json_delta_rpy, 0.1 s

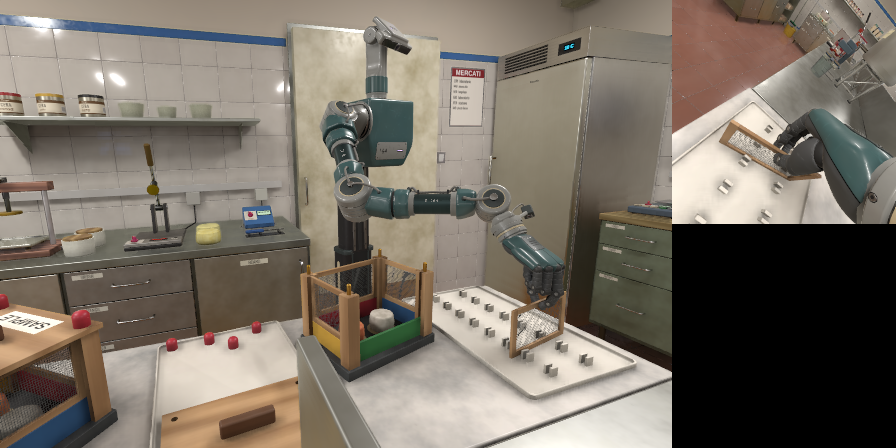R 687 -93 103, 6 0 -100, 100 -6 6, 3, tips 15 36 125, 24 54 126, 6 54 126, -9 40 66, -21 39 59. Base. Camera 1026 -809 406, -82 53 -19, 55 84 -2

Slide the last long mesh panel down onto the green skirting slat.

{"arm": {"position": {"x": 0.2, "y": 0.0, "z": 0.3}, "grip": 0.00, "thumb": {"thumb_x": 0.5, "thumb_y": 1.9, "thumb_z": -0.3}, "ring": {"ring_x": 0.0, "ring_y": 0.0, "ring_z": -2.0}}}
